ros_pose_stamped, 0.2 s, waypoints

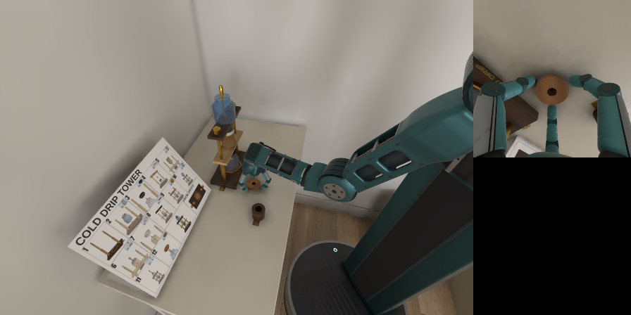R 305 -398 743, 0 0 -100, 20 98 1, 66, tips 0 -41 152, 35 20 152, -36 21 152. Base. Camera 495 161 1474, -16 -70 -70, -96 28 -7
pose: {position: {x: 0.3051, y: -0.3980, z: 0.7430}, orientation: {x: 0.100, y: 0.995, z: 0.003, w: 0.001}}
gripper: {position: 0.0657}
thumb: {thumb_x: 0.0000, thumb_y: -0.0414, thumb_z: 0.1524}
index: {index_x: 0.0354, index_y: 0.0205, index_z: 0.1520}
middle: {middle_x: -0.0356, middle_y: 0.0205, middle_z: 0.1521}
base: {forward: 0.0000, left: 0.0000, turn_left: 0.000}

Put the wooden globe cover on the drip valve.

pose: {position: {x: 0.3055, y: -0.3979, z: 0.7395}, orientation: {x: 0.100, y: 0.995, z: 0.002, w: 0.001}}
gripper: {position: 0.0669}
thumb: {thumb_x: 0.0000, thumb_y: -0.0408, thumb_z: 0.1523}
index: {index_x: 0.0366, index_y: 0.0207, index_z: 0.1524}
middle: {middle_x: -0.0360, middle_y: 0.0209, middle_z: 0.1525}
